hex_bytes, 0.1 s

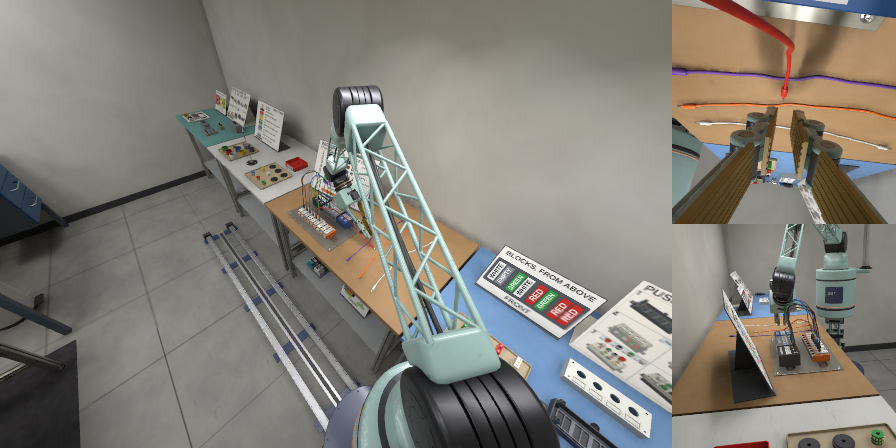R 158 787 753, 49 67 -57, 76 -1 65, 18. Base. Head -20 44. Camera 861, 0 70 72, 100 0 0

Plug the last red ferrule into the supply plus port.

83E7F08687F77EB7E0E54800800800800800
